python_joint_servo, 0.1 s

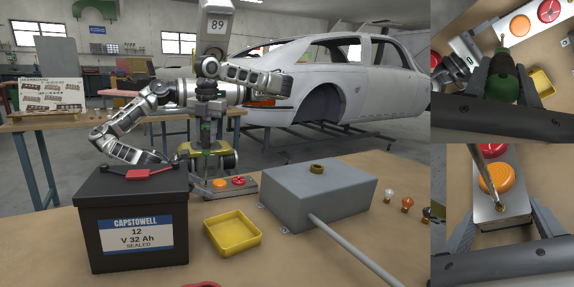R joints 40 49 -54 98 -69 61 -69, 416 -92 27, -5 84 -54, 100 7 0, 71. L joints 100 -4 -80 73 -83 102 -139, 417 -89 208, -1 0 -100, 60 80 -1, 34. Torso joints 476. Base. Camera 1065 -221 426, -91 23 -34, 23 97 2
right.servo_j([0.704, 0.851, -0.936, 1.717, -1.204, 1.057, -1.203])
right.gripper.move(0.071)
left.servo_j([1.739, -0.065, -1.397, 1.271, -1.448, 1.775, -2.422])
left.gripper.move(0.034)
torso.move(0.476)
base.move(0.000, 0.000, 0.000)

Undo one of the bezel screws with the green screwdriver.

right.servo_j([0.705, 0.850, -0.935, 1.713, -1.202, 1.059, -1.207])
right.gripper.move(0.060)
left.servo_j([1.732, -0.060, -1.411, 1.278, -1.449, 1.759, -2.231])
left.gripper.move(0.001)
